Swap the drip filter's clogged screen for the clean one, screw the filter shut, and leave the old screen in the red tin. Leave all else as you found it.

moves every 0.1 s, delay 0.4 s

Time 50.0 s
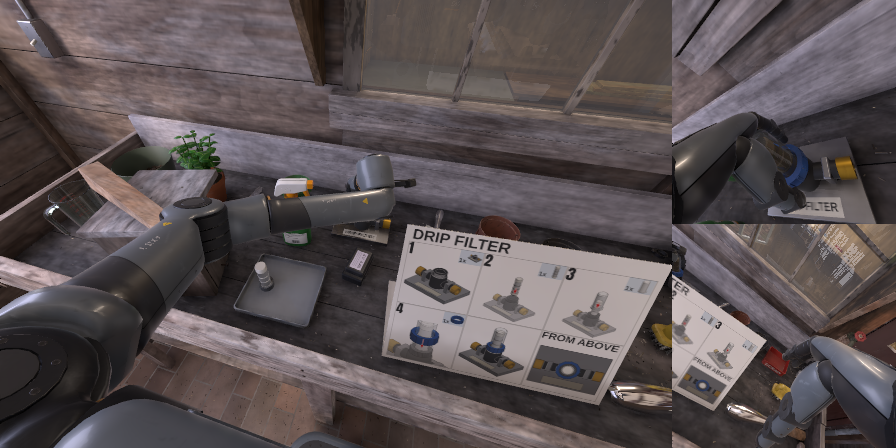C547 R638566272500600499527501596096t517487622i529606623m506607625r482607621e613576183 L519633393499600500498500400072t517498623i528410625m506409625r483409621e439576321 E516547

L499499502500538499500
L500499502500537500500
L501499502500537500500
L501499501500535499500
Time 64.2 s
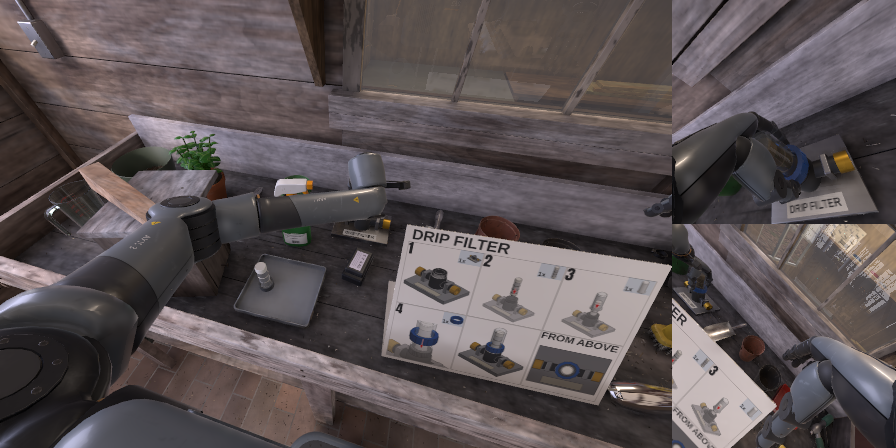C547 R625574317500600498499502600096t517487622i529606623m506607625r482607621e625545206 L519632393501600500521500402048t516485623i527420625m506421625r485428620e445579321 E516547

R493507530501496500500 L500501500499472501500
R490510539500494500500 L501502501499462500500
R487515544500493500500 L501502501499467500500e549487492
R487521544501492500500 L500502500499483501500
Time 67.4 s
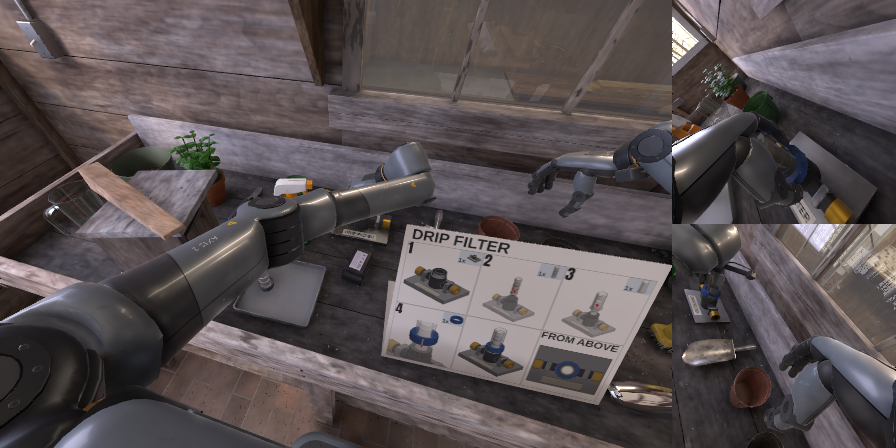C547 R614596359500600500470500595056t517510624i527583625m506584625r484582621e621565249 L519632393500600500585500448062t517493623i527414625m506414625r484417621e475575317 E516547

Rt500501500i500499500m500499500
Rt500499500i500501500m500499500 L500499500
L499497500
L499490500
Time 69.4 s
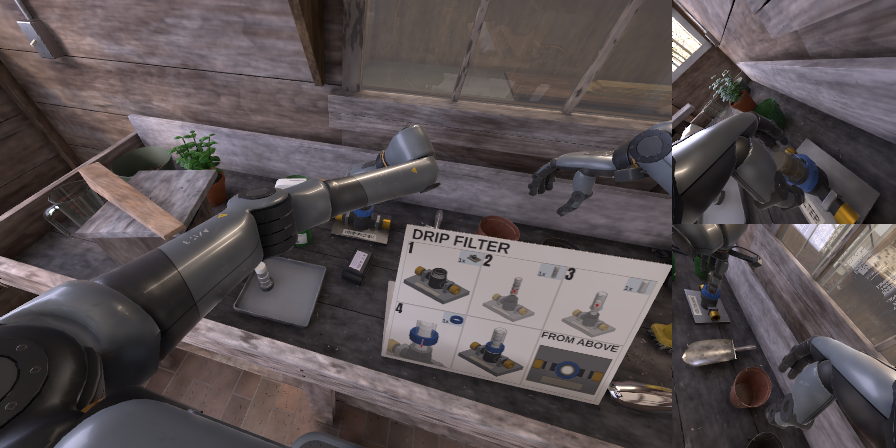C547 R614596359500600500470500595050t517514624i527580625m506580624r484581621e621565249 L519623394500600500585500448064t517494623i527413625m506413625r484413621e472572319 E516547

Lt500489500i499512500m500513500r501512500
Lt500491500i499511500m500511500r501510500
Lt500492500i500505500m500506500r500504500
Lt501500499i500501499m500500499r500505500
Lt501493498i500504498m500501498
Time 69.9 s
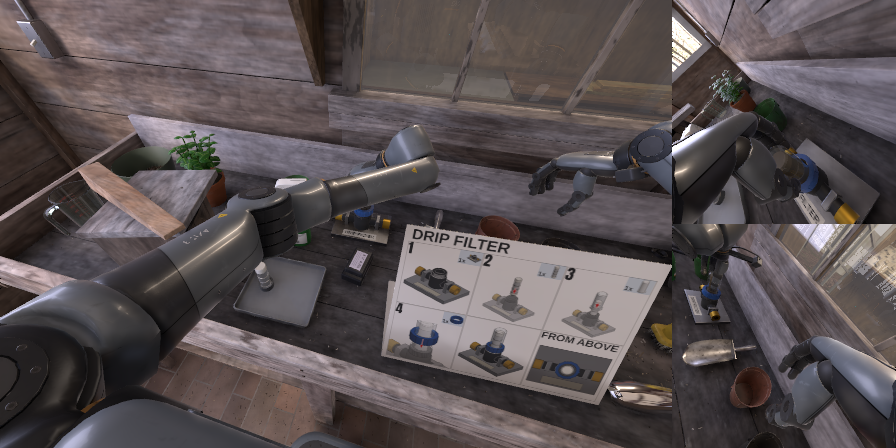C547 R614596358500600500470500595050t517514624i527580625m506580624r484581621e622565248 L519623394500600500585500448037t517480623i526427625m506426625r485427621e472572320 E516547

Lt501487497i499507498m500503498
Lt501486497i499508499m500504499
L500497500t501486497i499509498m500505499r500501500
L500493500t502486497i499510498m500506499r500501500
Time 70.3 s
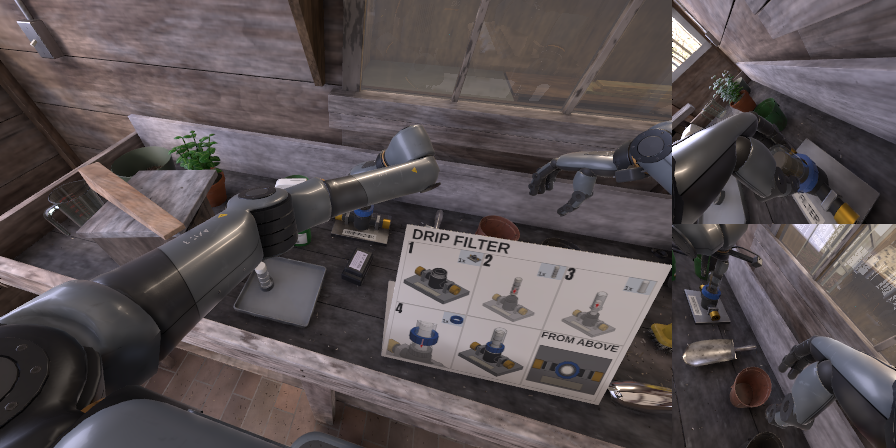C547 R614596358500600500470500595050t517514624i527580625m506580624r484581621e622565248 L519623394500600500585500448033t517479623i526429624m506430624r486434621e472572320 E516547

L499492500r500502500
L499495500
L500497500
L501496500
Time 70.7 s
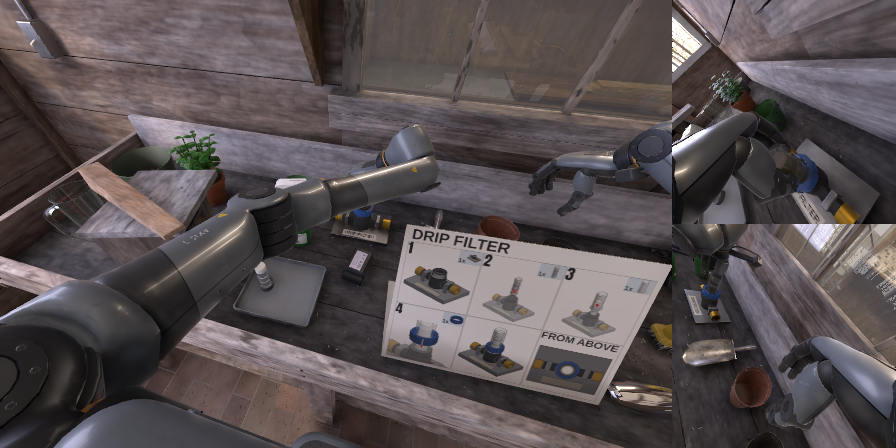C547 R614596358500600500470500595050t517514624i527580625m506580624r484581621e622565248 L519622394500600500585500448031t516477623i526430624m506430625r486435621e472572320 E516547

L501492499
L500486499
L499477500500504500500
L499468500500512500500e480490509
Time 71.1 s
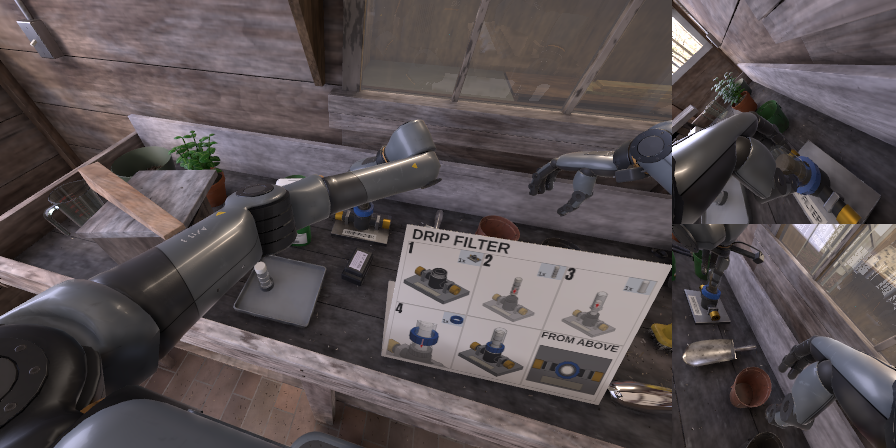C547 R614596358500600500470500595050t517514624i527580625m506580624r484581621e622565248 L519620394500600500585500448031t517478623i526431624m506430625r486437621e472571320 E516547

L498459500500517500500e474486511
L496452500500518500500e473484509
R492500502500499500500 L492449499500518500500e472483508
R480502507500498500500 L485449499500518500500e467482507
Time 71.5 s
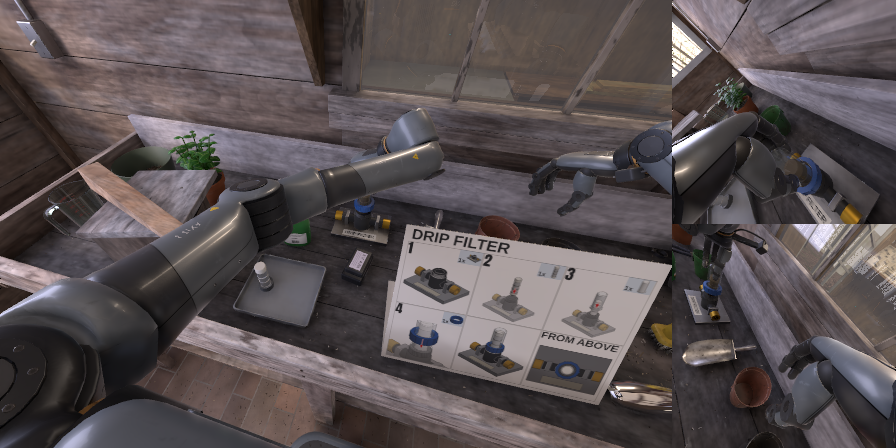C547 R614596358500600500470500595050t517514624i527580625m506580624r484581621e621565248 L519610394500600500581500441031t517478623i526431624m506430625r486437621e467568322 E516547

R467503512500498500500 L476453499500518500500
R457503516500498500500 L469456500500518500500
R451503517500497500500 L462468499500517500500
R449505518500497500500 L454481498500518500500
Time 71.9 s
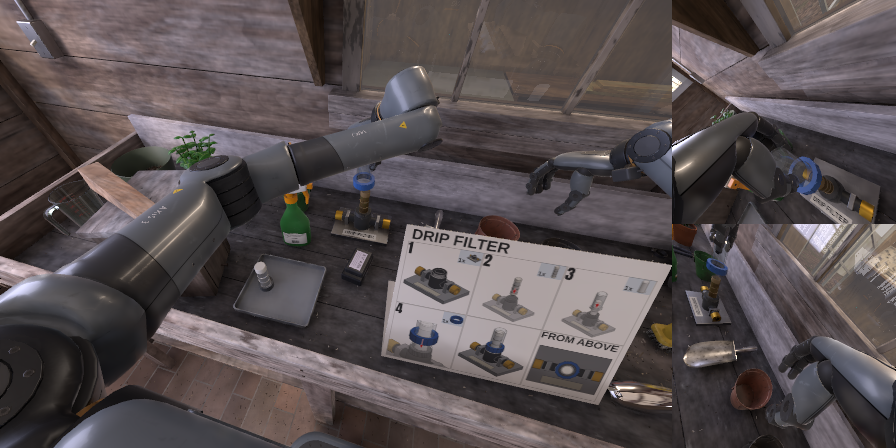C547 R610597360500600500469500595050t517514624i527580625m506580624r484581621e620566250 L515590393500600500562500422031t517478623i526431624m506430625r486437621e454561326 E516547

R449504518501497500500 L448493497499518500500
R449504518 L446498498499518500500e440500480
R449504518500498500500 L446499497500518500500
R450504518500497500500 L447499497500518500500
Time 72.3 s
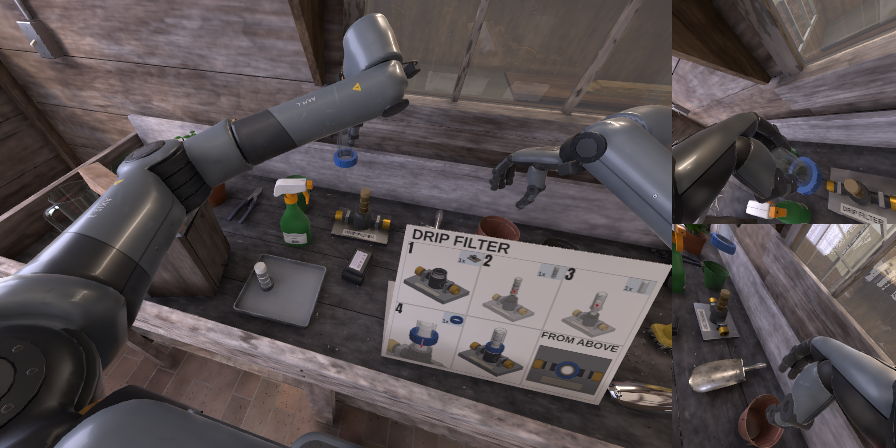C547 R590599367500600500465500594050t517514624i527580625m506580624r484581621e616569259 L500576393500600501538501408031t517478623i526431624m506430625r486437621e434558325 E516547

R450504517501497500500e478500525 L447499497500518500500
R450505517501497500500 L447499498500517500500
R450504518501497500500 L447499498499517500500
R450504517500497500500 L447500498499518500500
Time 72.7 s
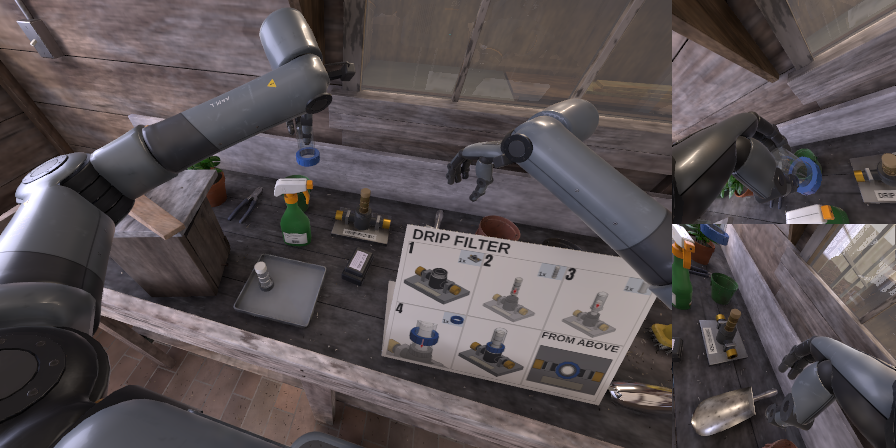C547 R568600375500600500461500592050t517514624i527580625m506580624r484581621e607571271 L476575392500600500512500401031t517478623i526431624m506430625r486437621e410558315 E516547

R450504518 L448500498500518500500
R450504518501498500500 L452499498500518500500
R452504517501497500500 L458498498500514501500e485480476
R455504516501497500500 L466499498e490483482
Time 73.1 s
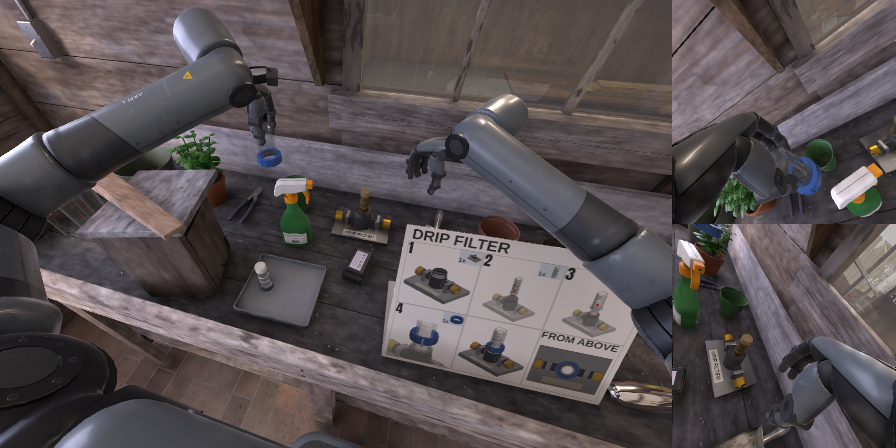C547 R544603384500600499457501590050t517514624i527580625m506580624r484581621e594570282 L450575391500600500481500402031t517478623i526431624m506430625r486437621e392553300 E516547

R465507513501497500500 L478499499
R478512508 L490500499500500500500
R490512504501498500500
R497507502
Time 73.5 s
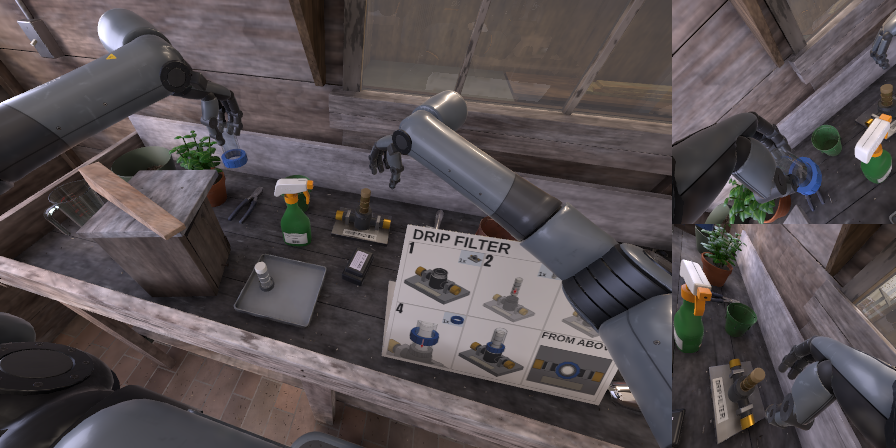C547 R526605390501600500454501589050t517514624i527580625m506580624r484581621e578568291 L435575390500600500466500406031t517478623i526431624m506430625r486437621e385546289 E516547

R500502500500500501500
hold
hold
R500500500
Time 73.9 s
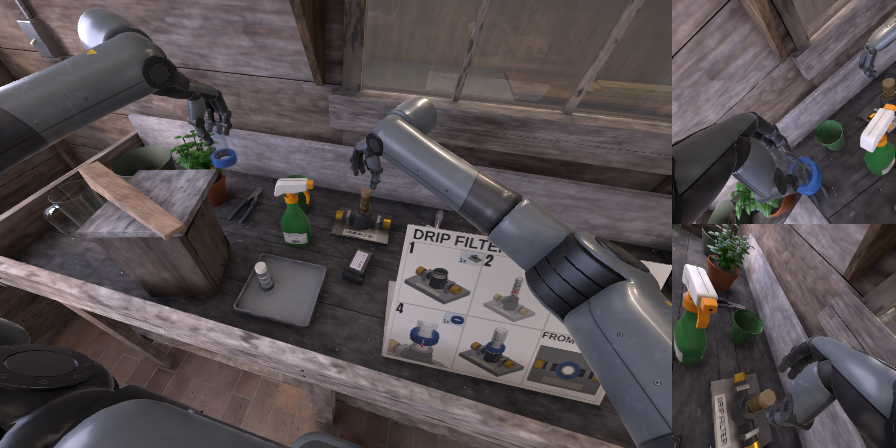C547 R519609393501600500451500587050t517514624i527580625m506580624r484581621e572568292 L432575390500600500466500406031t517478623i526431624m506430625r486437621e384545287 E516547

hold
R501501500
R501505500
R501511501
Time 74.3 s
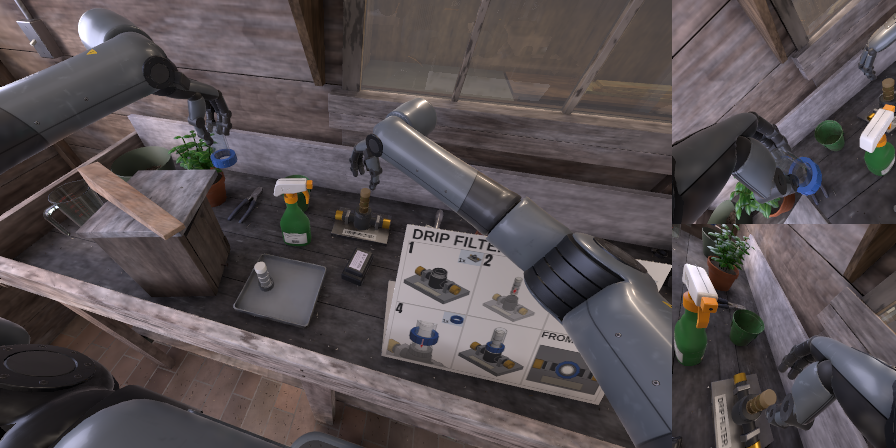C547 R519609393500600500452500588050t517514624i527580625m506580624r484581621e572569292 L432575390500600500466500406031t517478623i526431624m506430625r486437621e385545287 E516547

R501518501 Lt500486497i500507498m500507497
R501520500
R501518500
R500513500 Lt501490498i500504499m500506498
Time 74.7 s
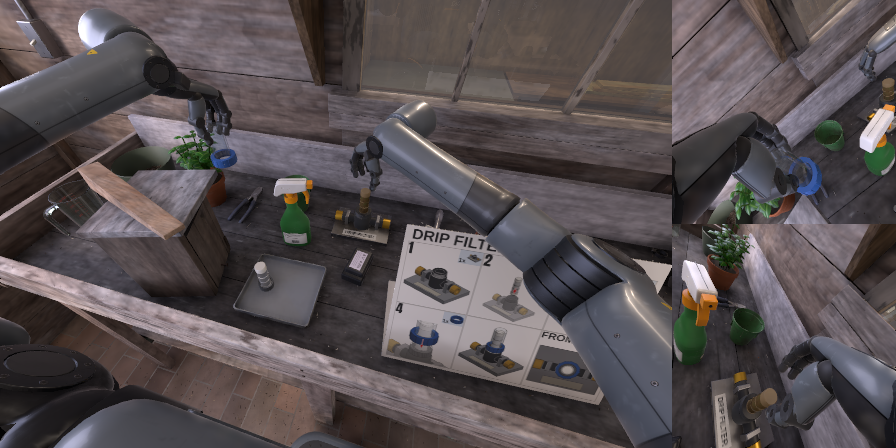C547 R519611393500600500452500588050t517514624i527580625m506580624r484581621e571569292 L432575390500600500466500406031t517478623i526431624m506430625r486437621e384545287 E516547

Li500504500
R500502499
R500500500
hold
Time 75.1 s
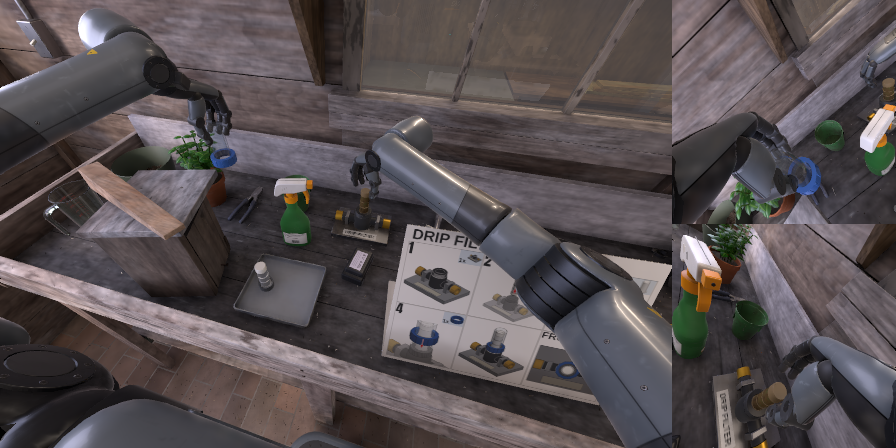C547 R519619393500600500452500588050t517514624i527580625m506580624r484581621e570572292 L432575390500600500466500406031t516478623i526431624m506430625r486437621e384545287 E516547

hold
Rt500503500i500497500m500497500r500497500
Rt500508500i499492500m500492500r501492500
Rt500512500i499488500m500488500r501488500
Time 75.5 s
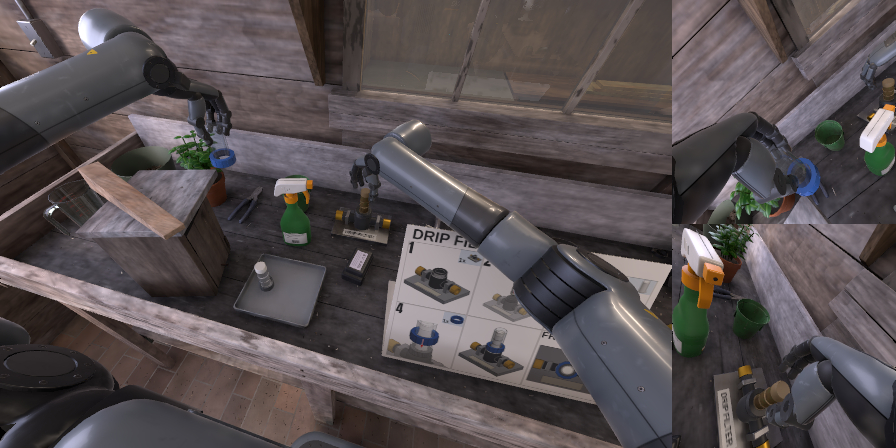C547 R519619393500600500452500588050t517514624i527580625m506580624r484581621e570573292 L432575390500600500466500406031t516478623i526431625m506430625r486437621e384545287 E516547

Rt500511500i499488500m500488500r501488500
Rt500510500i499488500m500488500r501488500
Rt500509500i500495500m500495500r501494500
Rt500498500i500495500m500500499r500495500
Rt500505498i500498499m500499499r500496500
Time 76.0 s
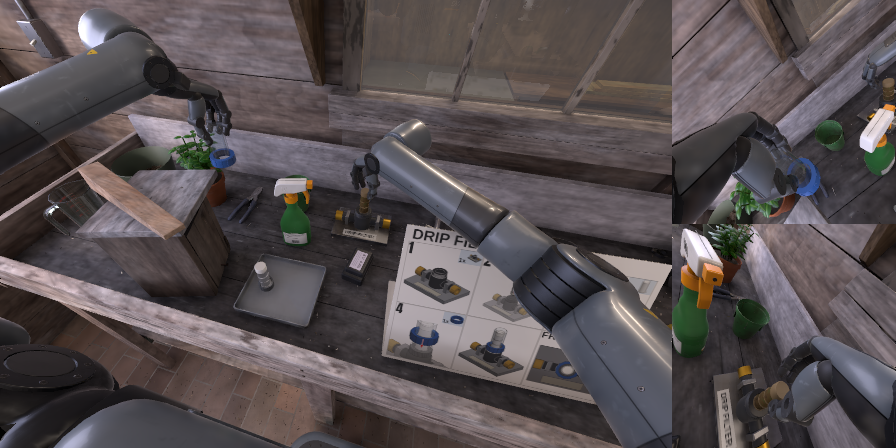C547 R519619393500600500452500588028t517524624i525568625m506568625r485569621e570573292 L432575390500600500466500406031t516478623i526431625m506430625r486437621e385545287 E516547

Rt501511496i500494498m500496498
Ri500496498
R500498499i500494498m500495499r500498500
R500492499
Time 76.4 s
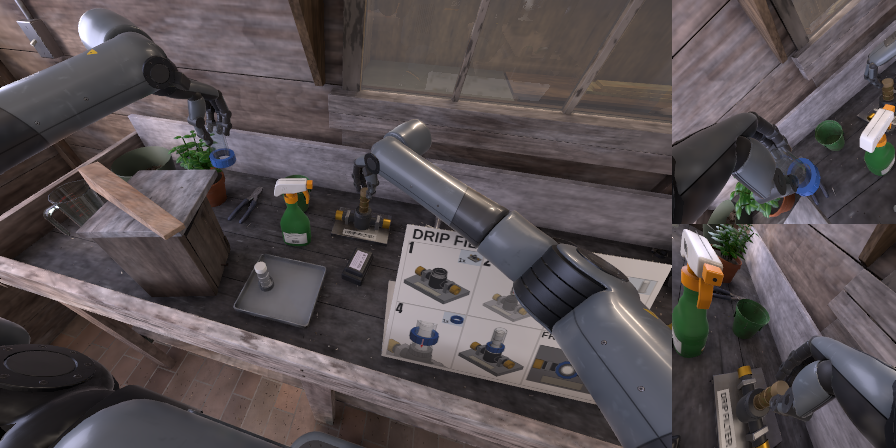C547 R519619393500600500452500588022t517526624i525563625m506565624r486561621e570573292 L432575390500600500466500406031t516478623i526431625m506430625r486437621e384545287 E516547

R502485499
R507478497t501510498e511490501 Lt502490499i500505499
R515475495
R530478490500502500500t501511498
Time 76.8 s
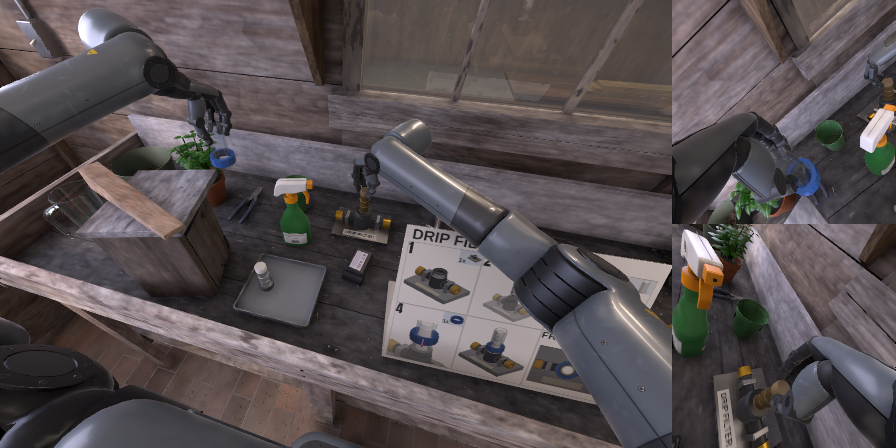C547 R519618393500600500452500588020t517528623i525563624m506564625r486558621e570572292 L432575390500600500466500406031t516478623i526431625m506430625r486437621e385545287 E516547

R542483486500503500500
R549488485500504500500i499493498m500495498
R550493484499504500500t502513497i499492498m500494498
R550497484499504500500t502515496
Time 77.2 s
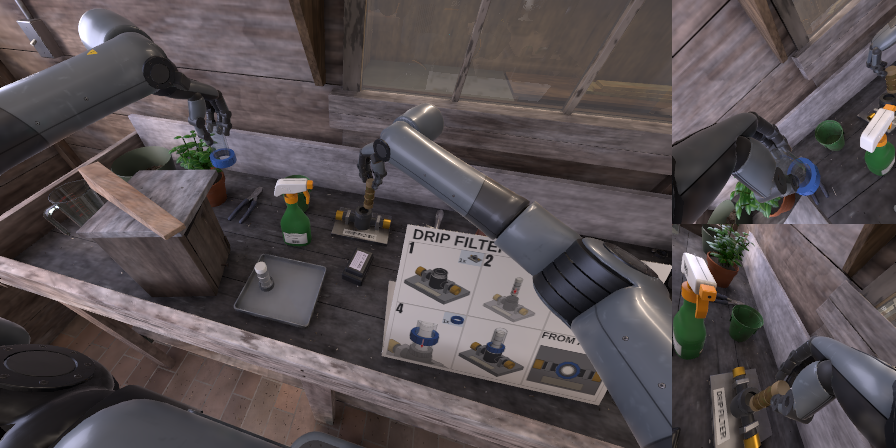C547 R529608390500600501453500589020t517528623i525563624m506564625r486558621e579570290 L432575390500600500466500406031t517478624i526431625m506430625r486437621e385545287 E516547

R549499484499504500500e532500477
R550500484499505500500
R550499484500505500500t501513497
R550500484500504500500t501511497i499493498
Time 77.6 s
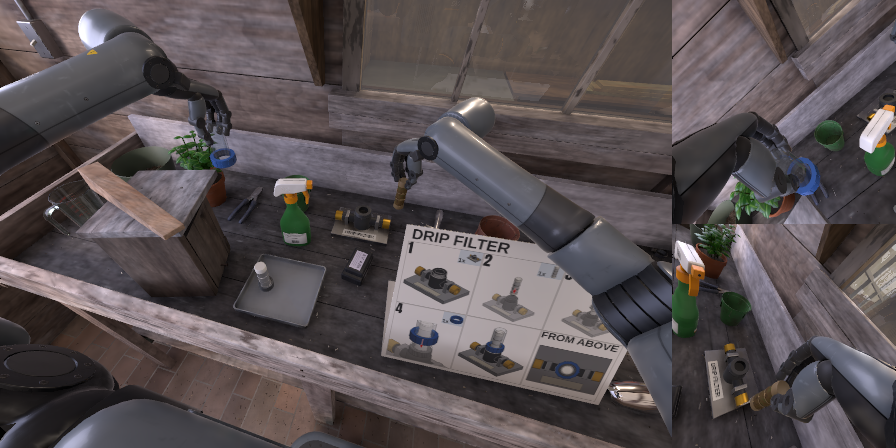C547 R550605384500600501459500591019t517528623i525563625m506564625r486558621e593572282 L432575390500600500466500406031t517478624i526431625m506430625r486437621e384545287 E516547

R550500484499504500500t501509497i500494498m500495498
R550500484499504500500
R549500484500504500500
R549500484500504500500i500495499
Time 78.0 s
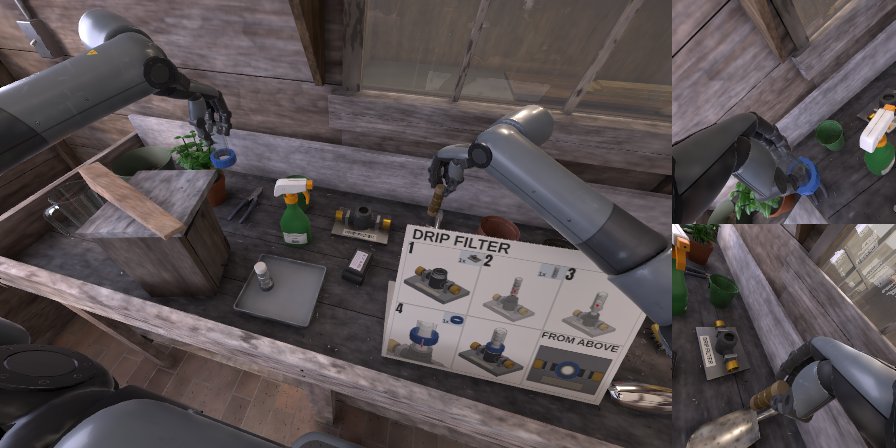C547 R569605378500600501464499593019t517528623i525563625m506564625r486558621e606572271 L432575390500600500466500406031t517478624i526431625m506430625r486437621e384545287 E516547

R549500484499504500500
R550500485499505500500e514491480
R549500485500505500500
R550499484500504500500
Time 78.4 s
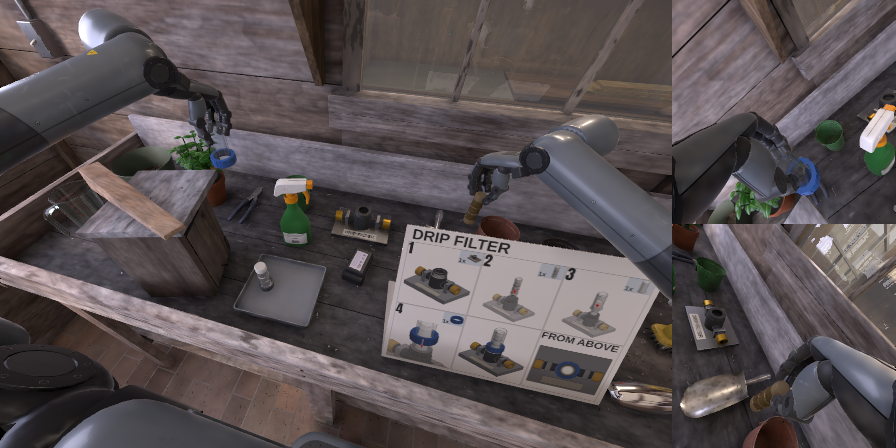C547 R590605371500600501470499595020t517527623i525563624m506564624r486558621e614571261 L432575390500600500466500406031t517478624i526431625m506430625r486437621e384545287 E516547

R550500484500504500500
R550500484500505500500 Lt500490498m500505499
R550501484499505500500
R549500484499504499500
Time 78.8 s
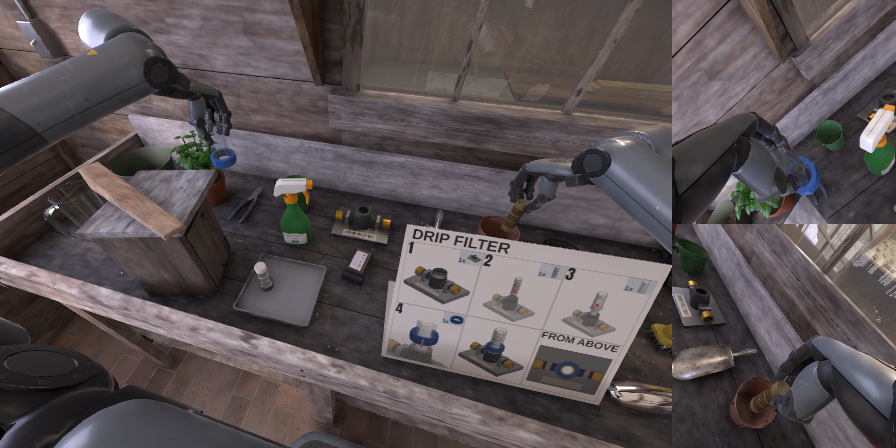C547 R612605364500600500477500597020t517528623i525563625m506564625r486558621e619568252 L432575390500600500466500406031t517478624i526431625m506430625r486437621e384545287 E516547

R550499484500504499500
R549500484500504500500t502512498i500494498m500495498
R550499484500505500500t502512497
R550500484500505500500t502514497i499493498m500494498
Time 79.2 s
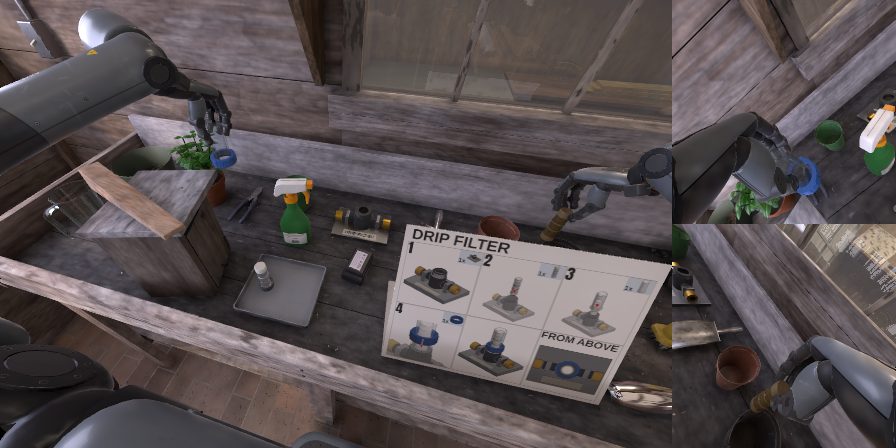C547 R634605357500600500483500599020t517528623i525563625m506564625r486558621e622566247 L432575390500600500466500406031t516478624i526431625m506430625r486437621e384545287 E516547

R549500485500504500500t502515496i499492498
R548504485500504499500
R545509486500505499500t501514496
R531522490499505499500
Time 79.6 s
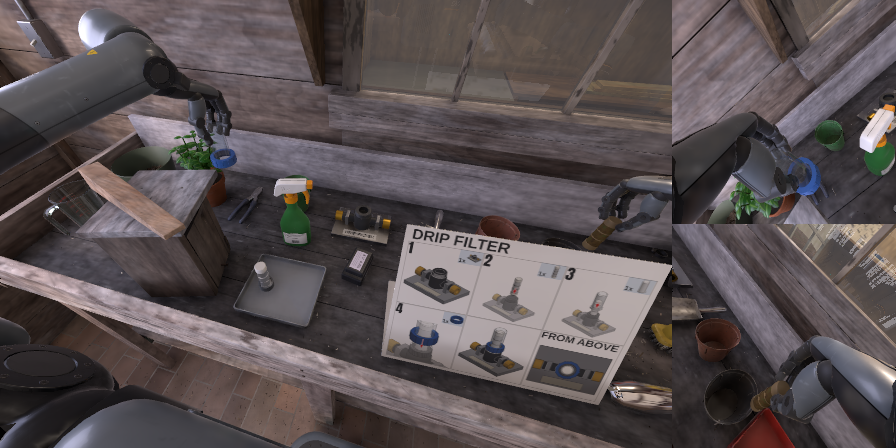C547 R658605349500600500491500600019t517528623i525563625m506564625r486558621e623564246 L432575390500600500466500406031t516478624i526431625m506430625r486437621e384545287 E516547

R516532495500504500500
R505531499500504500500
R501523500500504499500t501509498i500495498
R500513500500503499500
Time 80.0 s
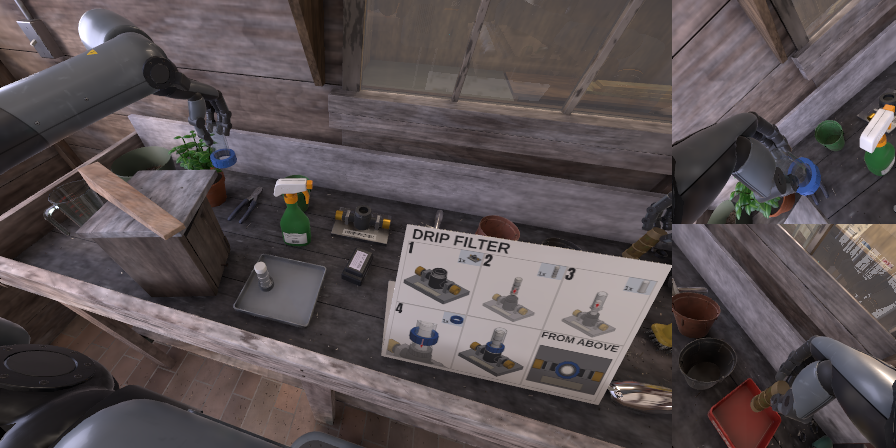C547 R673610344500600500497500600019t517528623i525563625m506564625r486558621e621563252 L432575390500600500466500406031t516478624i526431625m506430625r486437621e384545287 E516547

R500505499m500495498
hold
hold
hold
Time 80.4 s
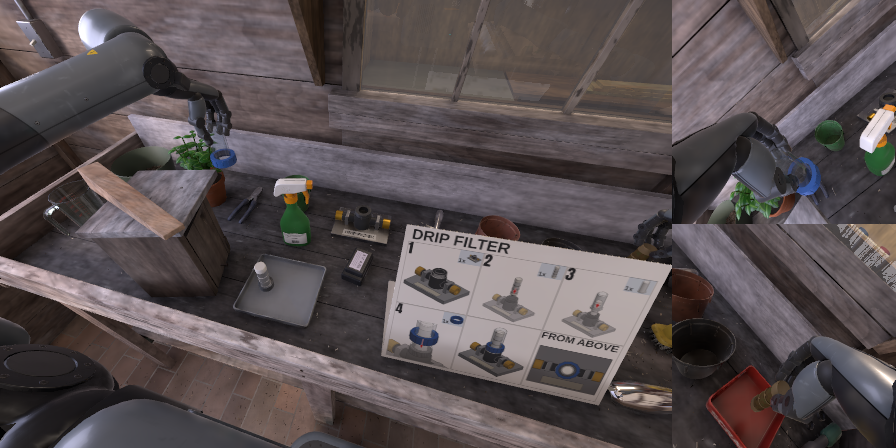C547 R675620344500600500502500600019t517528623i525563624m506564625r486558621e619567252 L432575390500600500466500406031t516478624i526431625m506430625r486437621e384545287 E516547

R500509500
R500519500
R499525500
R500525500
R500520500
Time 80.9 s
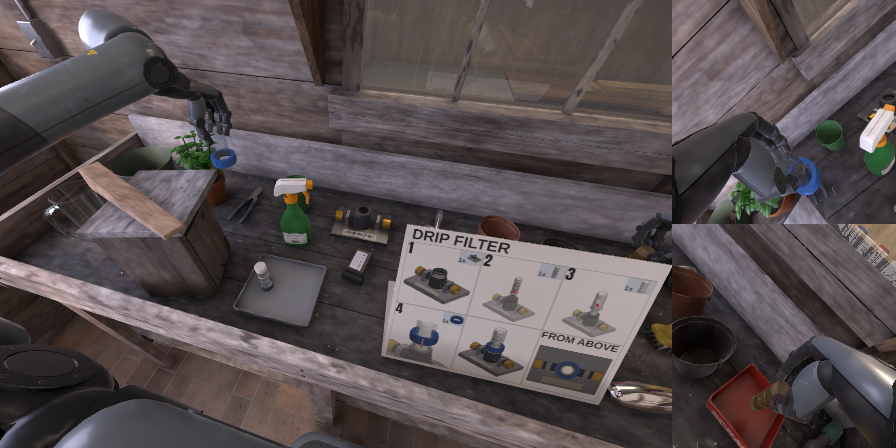C547 R675621344500600500502500600019t517528623i525563624m506564625r486558621e619568253 L432575390500600500466500406031t516478624i526431625m506430625r486437621e384545287 E516547

R500513500
R500506500 Lt502490498
hold
Rt502511498i500494499m500494498
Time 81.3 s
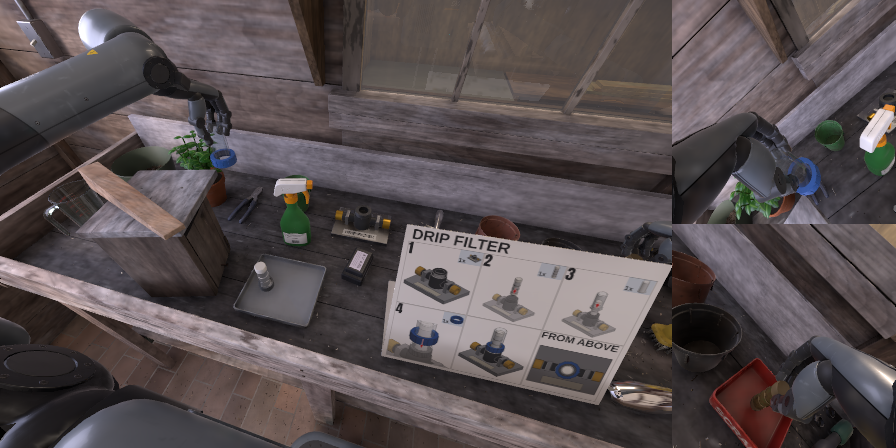C547 R675631344500600500502500600019t517528623i525563624m506564625r486558621e617571256 L432575390500600500466500406031t516478624i526431625m506430625r486437621e384545287 E516547

Rt502512497
Rt501510498i500495499m500495499
Rt500503499i500498499m500499499
Rt500499500i500501500m500501500r500501500
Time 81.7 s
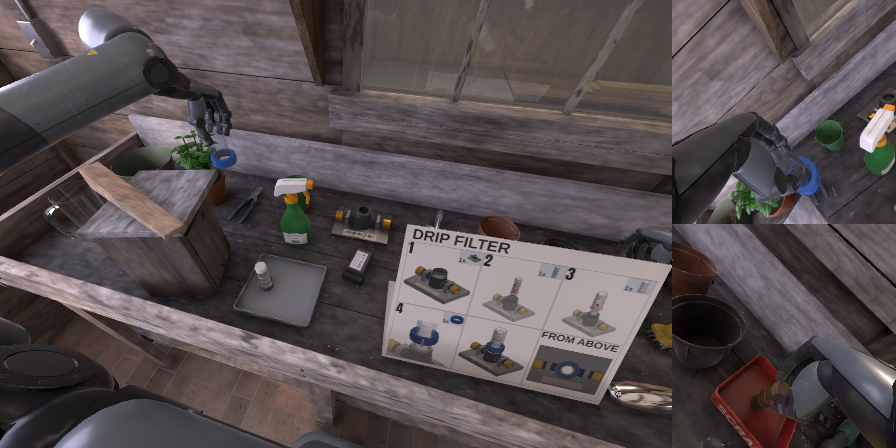C547 R675633344500600500502500600019t517528623i525562624m506564624r486558621e616571257 L432575390500600500466500406031t517478624i526431625m506430625r486437621e385545288 E516547

Rt500499500i500502500m500502500r500502500
Rt500498500i500502500m500502500r500503500
Rt500498500i500503500m500503500r500503500
Rt500495500i501506500m500506500r499507500
Rt500490500i501512500m500511500r499515500
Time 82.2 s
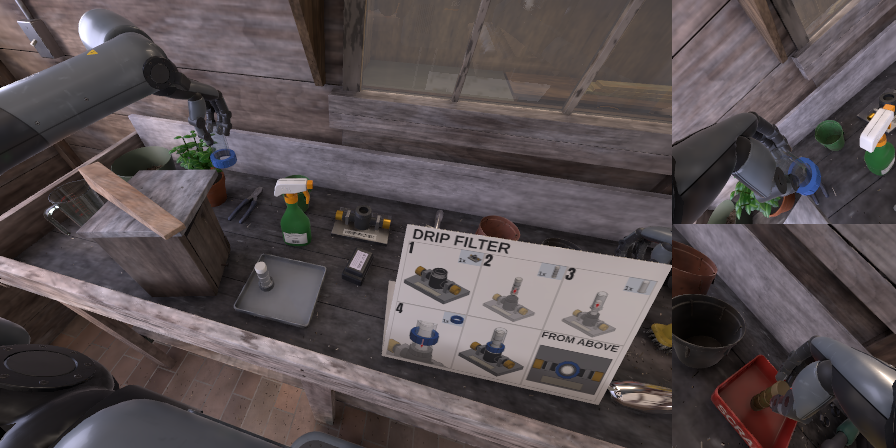C547 R675633344500600500502500600022t517526624i525563625m506565624r486558621e616571257 L432575390500600500466500406031t517478624i526431625m506430625r486437621e385545287 E516547

Rt500489500i501514500m500513500r498519500
Rm500509500
hold
hold
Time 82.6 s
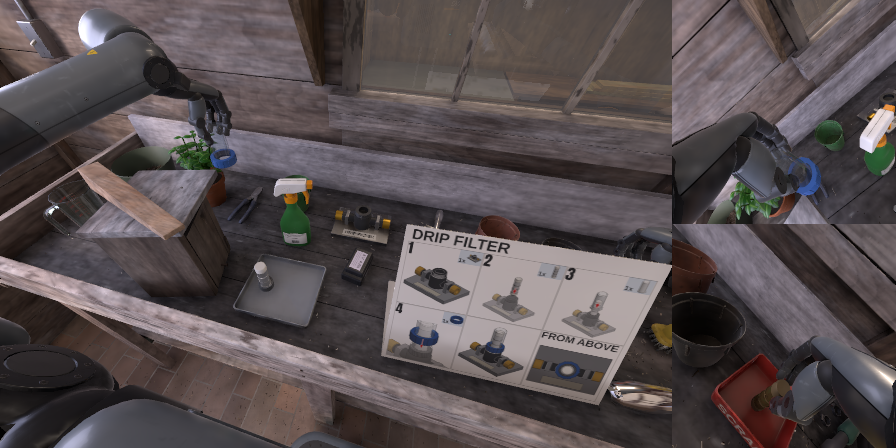C547 R675634344500600500502500600034t517521624i526571625m506572625r486567621e616571257 L432575390500600500466500406031t517478624i526431625m506430625r486437621e384545287 E516547

hold
hold
R500498500
R500490500e505494495
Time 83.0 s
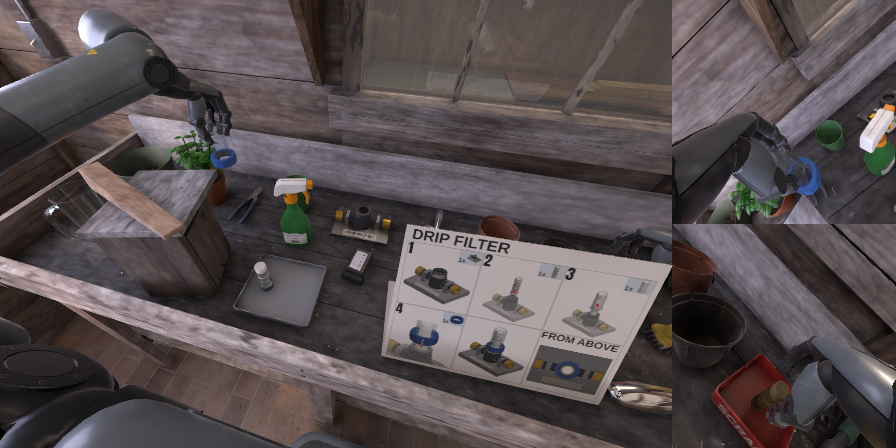C547 R675634344500600500502500600052t517513624i527581625m506581625r484581621e616571257 L432575390500600500466500406031t517478624i526431625m506430625r486437621e384545287 E516547

R500480500
R500469499
R499461499
R500453499500497500500
R500448499500495500500
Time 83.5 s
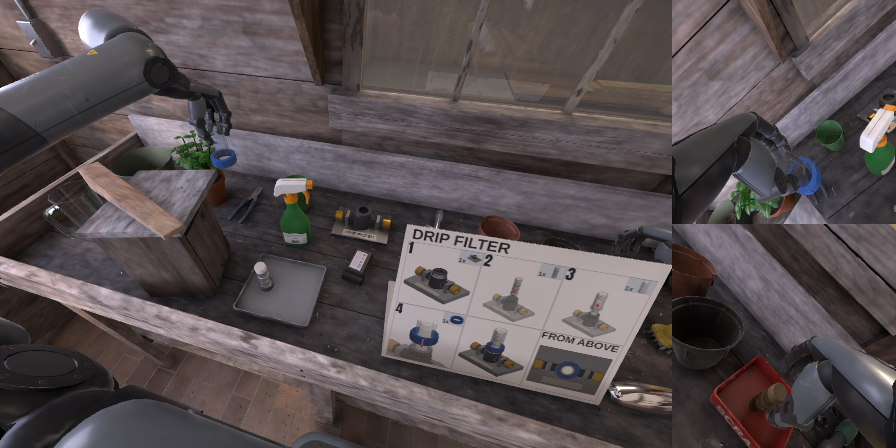C547 R675629344501600500502500600052t517513624i527581625m506581625r484581621e618569255 L432575390500600500466500406031t517478624i526431625m506430625r486437621e384545287 E516547

R500445500500494501500
R499445500500494501500
R498446499500494500500 Lt500490498i500505499
R495447499500494500500
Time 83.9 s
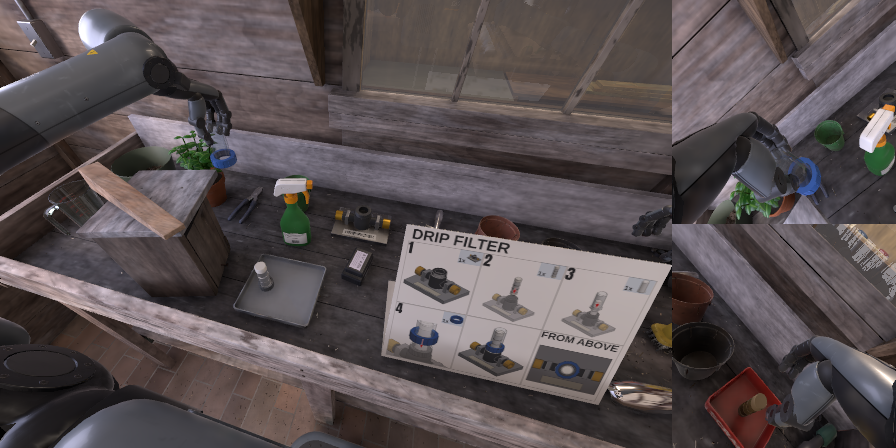C547 R675610344501600500498500600052t517513624i527581625m506581625r484581621e621563252 L432575390500600500466500406031t517478624i526431625m506430625r486437621e384545287 E516547

R480456500500494500500
R463471500499494500500e510496476
R453486498499494500500
R447496498500493501500
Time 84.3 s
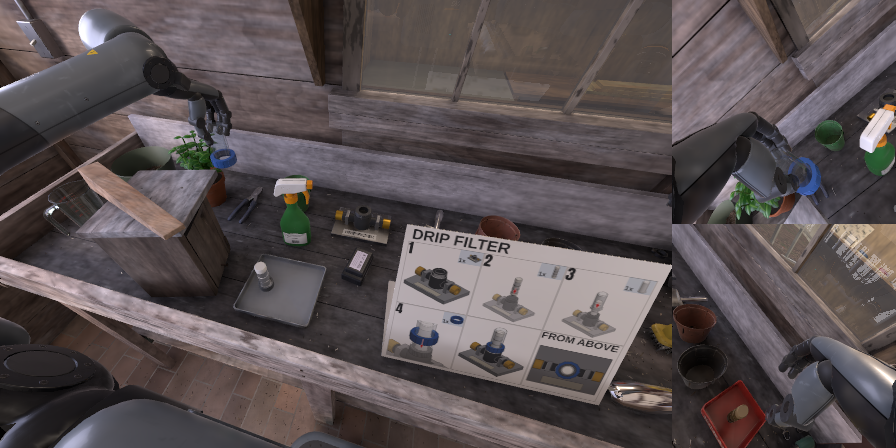C547 R674586344500600501489499599052t517513624i527581625m506581625r484581621e620552255 L432575390500600500466500406031t516478624i526431625m506430625r486437621e384545287 E516547

R444501499500493501500
R444501499500494501500
R444502500500494501500
R443501500500494501500
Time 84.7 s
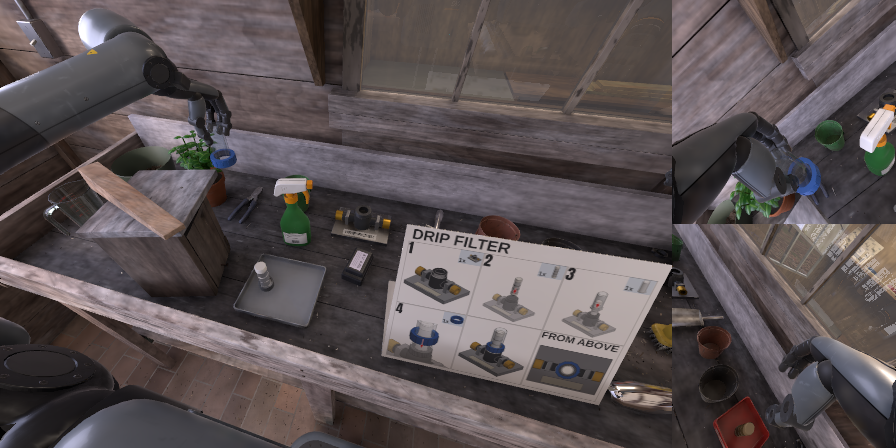C547 R652578344501600500478500598052t517513624i527581625m506581625r484581621e625553244 L432575390500600500466500406031t516478624i526431625m506430625r486437621e384545288 E516547

R444501499500494501500e501500492
R445501499500494501500e501499496 Le500502501
R445501499500494501500
R445501499500493501500
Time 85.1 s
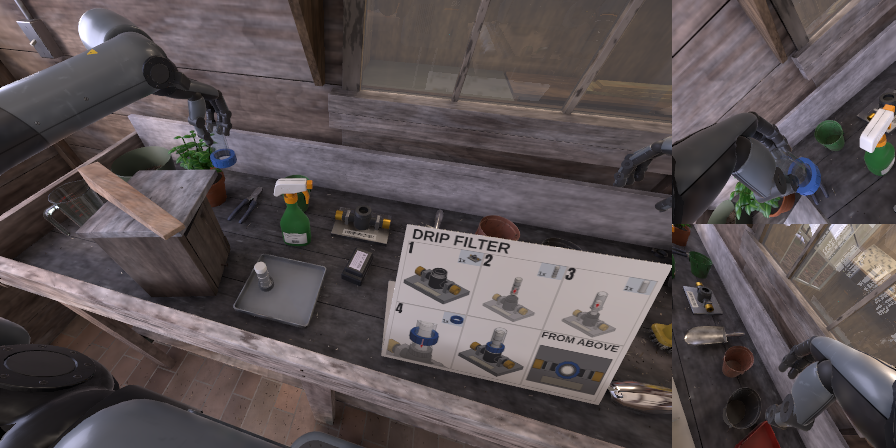C547 R631578343501600500471500596052t517513624i527581625m506581625r484581621e626554237 L432575390500600500466500406031t516478624i526431625m506430625r486437621e384545287 E516547

R446499500500493501500
R446500500500494501500
R445500499500494500500
R445500499500494500500
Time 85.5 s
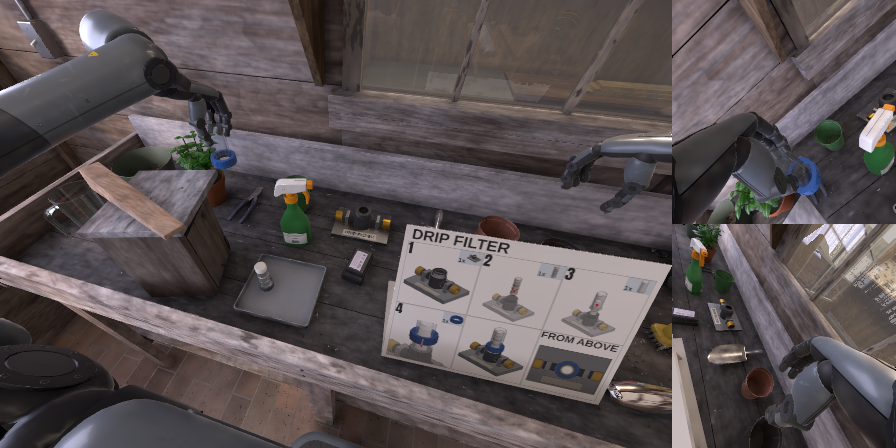C547 R607579343501600500462500592052t517513624i527581625m506581625r484581621e626555236 L432575390500600500466500406031t516478624i526431625m506430625r486437621e384546288 E516547

R445500499500494501500
R446500499500494501500
R446500500500494500500e492504523
R445500500500493500500e490502526
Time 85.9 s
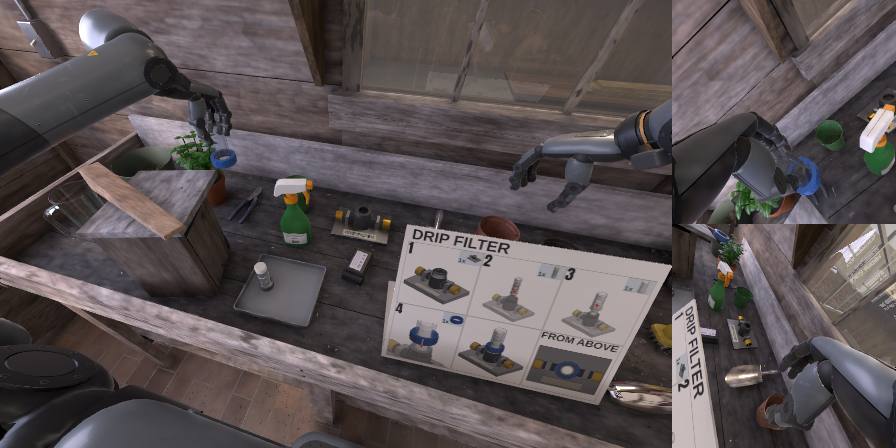C547 R583579343501600500454500589052t517513624i527581625m506581625r484581621e625558242 L432575390500600500466500406031t516478624i526431625m506430625r486437621e384546288 E516547

R445499499500493500500e488504527
R446499499500494501500
R446500499501494501500
R445500499501494500500
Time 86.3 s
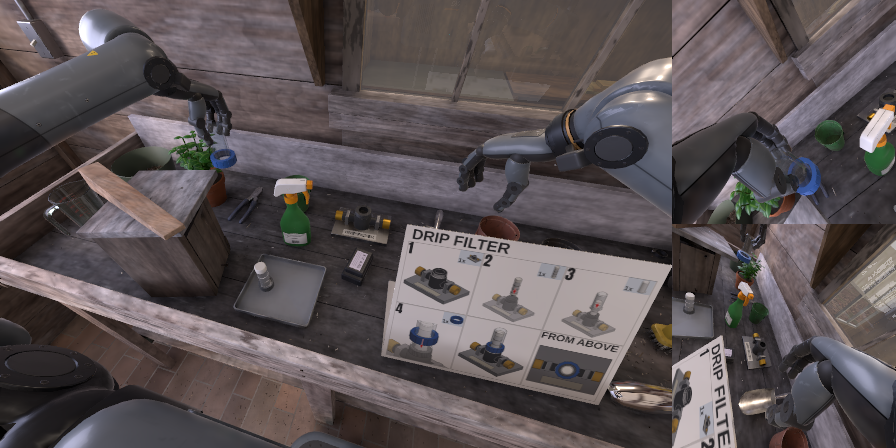C547 R559579343501600500446501584052t517513624i527581625m506581625r484581621e621559253 L432575390500600500466500406031t516478624i526431625m506430625r486437621e384546287 E516547

R445500499500494500500
R445500499500494500500
R445500499500494501500
R445500499500494501500
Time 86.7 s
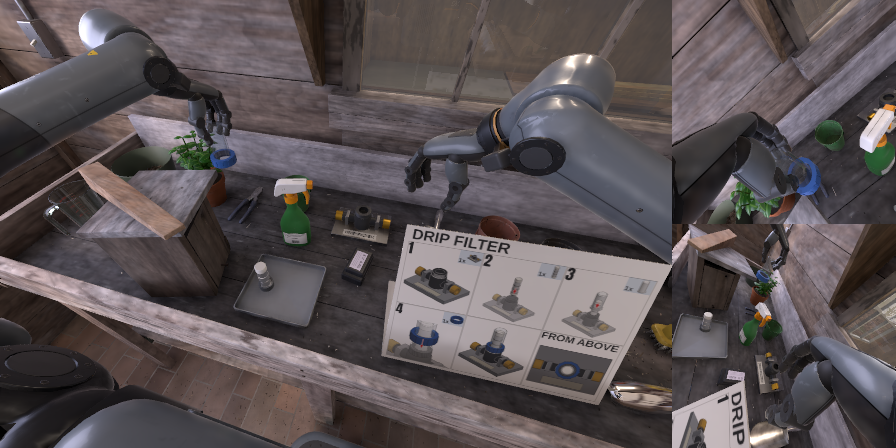C547 R536579342501600500438500579052t517513624i527581625m506581625r484581621e613561266 L432575390500600500466500406031t516478624i526431625m506430625r486437621e384546287 E516547

R446500499501494500500
R445500498501493500500
R445500499501494501500
R445500499500494501500
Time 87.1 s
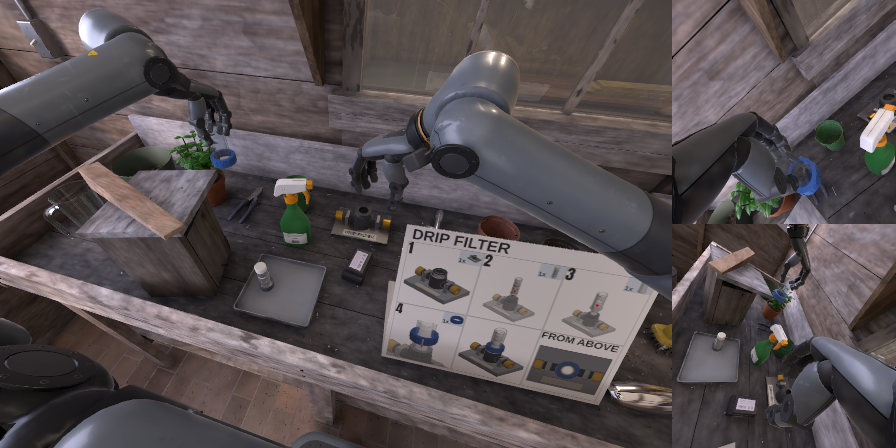C547 R512579342500600499431501573052t517513624i527581625m506581625r484581621e600561280 L432575390500600500466500406031t516478624i526431625m506430625r486437621e385546287 E516547

R446499499500494501500
R447501499501494501500
R450511499501494500500
R455523499501494500500e467503507
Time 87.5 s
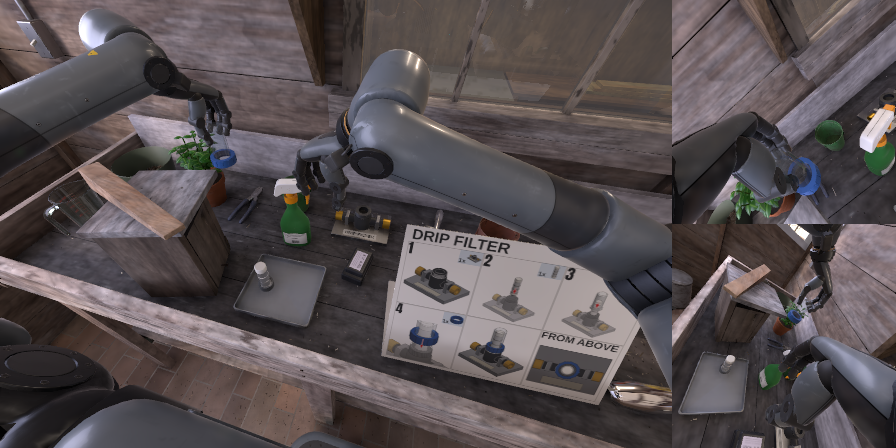C547 R485579342501600499424501565052t517513624i527581625m506581625r484581621e584559291 L432575390500600500466500406031t516478624i526431625m506430625r486437621e385546287 E516547

R468537500500493501500e479511502
R481547501500494501500
R489553501501494501500
R490554500501494501500
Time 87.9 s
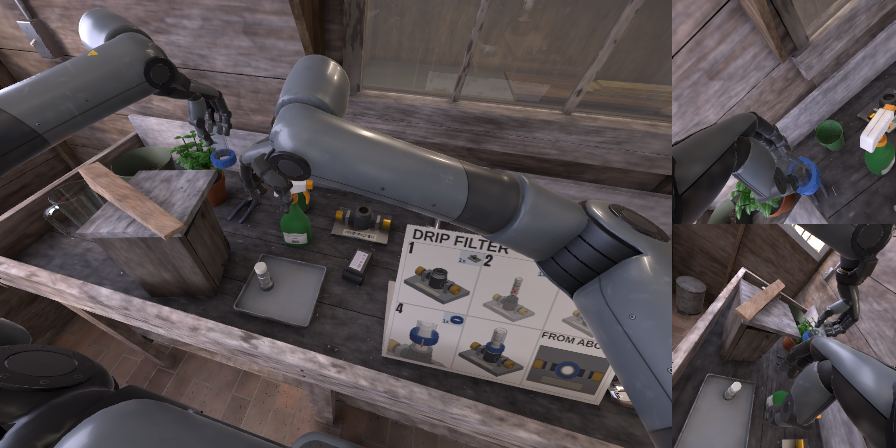C547 R464585341501600500418501558052t517513624i527581625m506581625r484581621e567558296 L432575390500600500466500406031t516478624i526431625m506430625r486437621e385545288 E516547

R490551500500494501500
R490547500500494500500
R492538500500494500500
R495528500500494501500
